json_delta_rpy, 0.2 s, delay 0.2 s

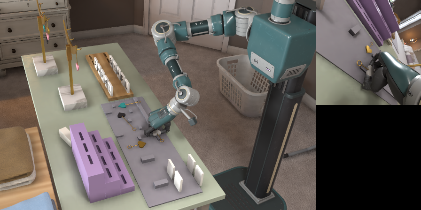R 503 -79 788, -2 -26 -97, 100 -8 0, 18, tips 17 24 106, 17 70 107, 7 44 66, -10 40 58, -21 40 53. Base. Camera 1089 936 1786, -40 -70 -59, -88 47 5

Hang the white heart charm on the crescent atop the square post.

{"arm": {"position": {"x": 11.6, "y": -27.4, "z": 22.1}, "rotation": {"roll": 3.8, "pitch": -3.6, "yaw": -4.1}, "grip": 0.03, "ring": {"ring_x": -0.4, "ring_y": 0.8, "ring_z": -1.1}, "little": {"little_x": -0.2, "little_y": 0.7, "little_z": -1.0}}}
